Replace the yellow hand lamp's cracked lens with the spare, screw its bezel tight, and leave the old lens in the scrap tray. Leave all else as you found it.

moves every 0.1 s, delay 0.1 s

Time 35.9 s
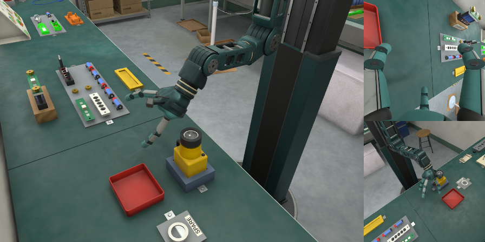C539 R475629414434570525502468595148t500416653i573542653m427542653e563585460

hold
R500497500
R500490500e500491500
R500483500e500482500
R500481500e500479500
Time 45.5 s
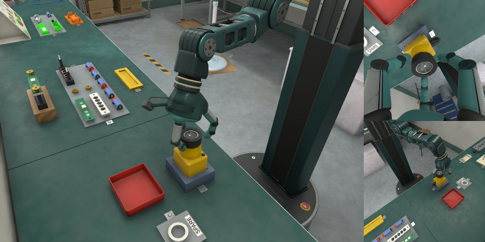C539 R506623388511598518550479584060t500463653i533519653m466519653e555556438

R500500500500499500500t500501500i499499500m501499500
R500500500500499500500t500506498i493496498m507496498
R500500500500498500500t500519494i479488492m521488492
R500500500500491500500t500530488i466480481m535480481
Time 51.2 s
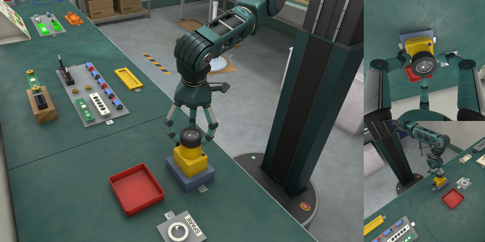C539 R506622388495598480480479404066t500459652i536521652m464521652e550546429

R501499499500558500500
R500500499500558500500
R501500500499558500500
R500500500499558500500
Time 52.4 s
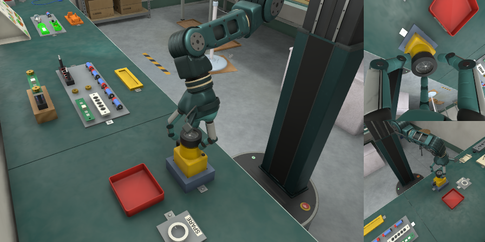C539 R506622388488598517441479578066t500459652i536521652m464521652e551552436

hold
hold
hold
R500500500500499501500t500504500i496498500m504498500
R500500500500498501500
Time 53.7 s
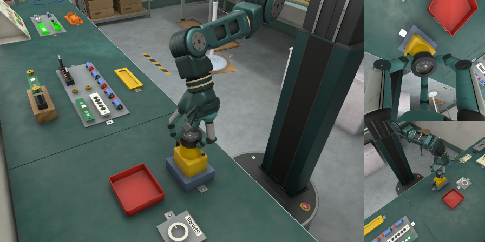C539 R506622388485598515433479572053t500465652i530517652m470517652e551552436

R500499502500452500500
R500499502501446500500
R500499502501443500500
R500500501500442500500
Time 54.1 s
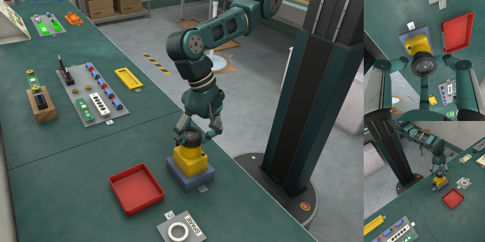C539 R506622388479598501403479507053t500465652i530517652m470517652e548546432

R500499501500442500500
R499499501501442500500
R499499501501442500500
R498499501500442501500
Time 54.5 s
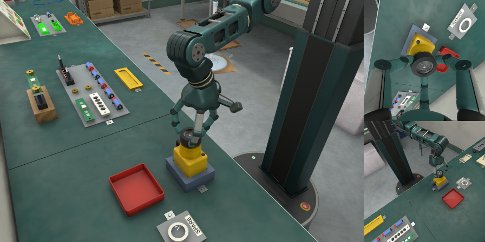C539 R506622388483598487422479440053t500465652i530517652m470517652e547544430

R498499501500442501500
R498499500500442501500
R498500500500442500500
R498500499500442500500
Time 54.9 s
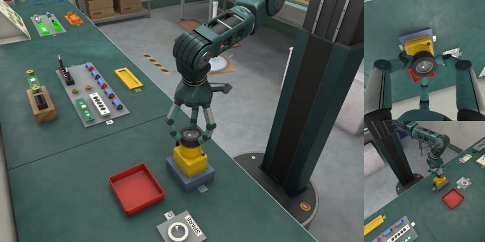C539 R506622388500598479501479402053t500465652i530517652m470517652e551547430

R499499499500442501500
R499499499500442501500
R499500499500442501500
R499499499500442500500
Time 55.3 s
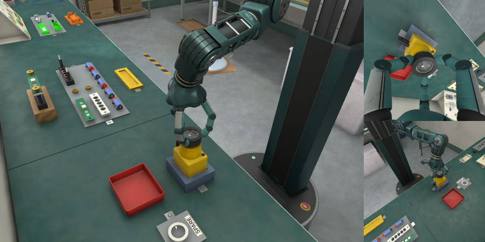C539 R506622388514598484566479428053t500465652i530517652m470517652e554551432

R500499499500443500500
R500500499500443500500
R500500499500448501500
R500499499499455501500
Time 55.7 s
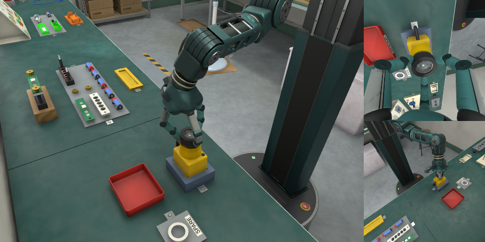C539 R506622388521598500598479499053t500465652i530517652m470517652e556555436

R500499499500465500500
R500499499500474500500
R500499500500486500500
hold
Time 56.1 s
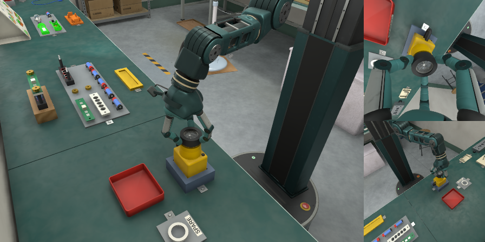C539 R506622388517598511584480551053t500465652i530517652m470517652e557557438

hold
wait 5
Rt500505499i493496498m507495498
R500499500500501500500t500501500i499500500m501500500
Rt500499500i501500500m499500500
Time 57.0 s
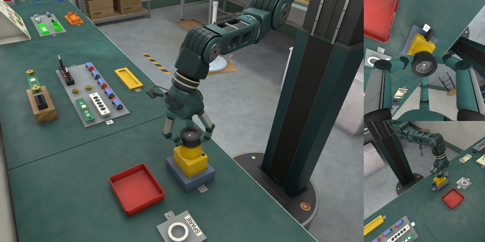C539 R506622388517598511583480552054t500465652i530517652m469518652e557557438

R500499501500502500500t500498500i501501500m499501500
R500499501500509500500t500498500i502501500m499501500
R500500501500519500500t500498500i502501500m498501500
R500500501500530500500t500497500i503502500m497502500
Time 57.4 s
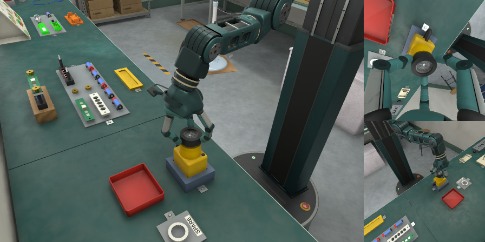C539 R506621388518598508589480540059t500462652i532519653m467519653e557557438

R500500501500539499500i503502500
R500500501500548500500t500498500
R500500501500554500500
R501500501500557500500t500499500
